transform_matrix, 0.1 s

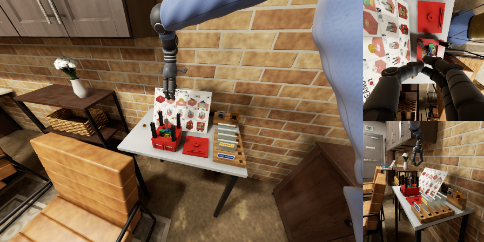R 763 100 283, -8 1 -100, -98 17 8, 0, tips 0 -10 175, 15 8 177, -15 7 177. Base. Head 4 37. Camera 136 -3 586, 80 6 -60, 7 -100 -1
matrix: -0.168 -0.982 -0.084 0.763 -0.986 0.167 0.014 0.100 0.001 0.085 -0.996 0.283; gripper: 0.000; thumb: 0.000 -0.010 0.175; index: 0.015 0.008 0.177; middle: -0.015 0.007 0.177
base: 0.000 0.000 0.000
head: 0.071 0.648

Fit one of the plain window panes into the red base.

matrix: -0.168 -0.982 -0.085 0.754 -0.986 0.168 0.015 0.064 -0.001 0.086 -0.996 0.269; gripper: 0.015; thumb: 0.000 -0.021 0.177; index: 0.015 0.019 0.178; middle: -0.015 0.019 0.178
